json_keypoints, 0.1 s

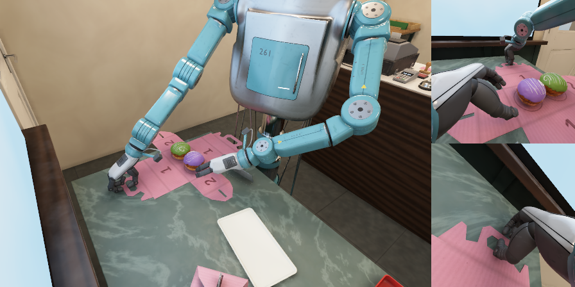R 612 -301 -4, 1 0 -100, 90 -44 1, 5, tips 17 32 107, 18 59 108, 6 44 74. L 414 -93 46, -19 -68 -71, -93 36 -11, 60, tips 15 -9 125, 21 -84 126, 4 -85 126. Base. Camera 991 259 641, -71 -40 -58, -51 86 3
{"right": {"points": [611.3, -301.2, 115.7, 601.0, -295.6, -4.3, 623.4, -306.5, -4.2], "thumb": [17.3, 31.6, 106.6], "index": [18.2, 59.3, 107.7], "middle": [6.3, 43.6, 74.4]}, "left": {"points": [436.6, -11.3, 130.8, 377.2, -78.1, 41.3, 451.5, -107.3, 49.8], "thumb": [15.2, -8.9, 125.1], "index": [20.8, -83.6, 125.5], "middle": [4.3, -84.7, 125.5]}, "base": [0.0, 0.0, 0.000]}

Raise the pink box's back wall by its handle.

{"right": {"points": [610.1, -301.7, 112.4, 598.8, -296.1, -7.6, 621.8, -307.2, -7.6], "thumb": [17.3, 29.3, 106.4], "index": [18.1, 55.2, 107.7], "middle": [6.3, 43.7, 74.2]}, "left": {"points": [437.0, -11.5, 130.7, 378.5, -78.7, 41.3, 450.9, -107.2, 49.5], "thumb": [15.2, -13.8, 125.0], "index": [20.8, -80.6, 125.6], "middle": [4.3, -83.7, 125.5]}, "base": [-0.1, -0.2, 0.000]}
